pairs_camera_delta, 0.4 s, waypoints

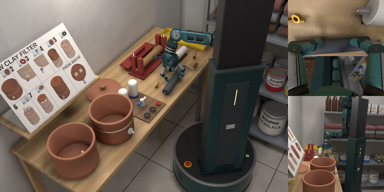R 166 -115 1859, 25 71 66, 82 -51 24, 73, tips 0 -46 152, 41 24 152, -35 20 151. Base. Camera 2021, -6 -73 -68

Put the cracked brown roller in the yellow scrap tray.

position x=-21 y=-47 z=-2 rotation rx=+5.1 ry=-13.9 rz=-0.8 grip=+15 thumb thumb_x=+0 thumb_y=-6 thumb_z=+0 index index_x=+5 index_y=+3 index_z=+1 middle middle_x=-11 middle_y=+6 middle_z=+2 | base forward=+0 left=+0 turn_left=+0.0
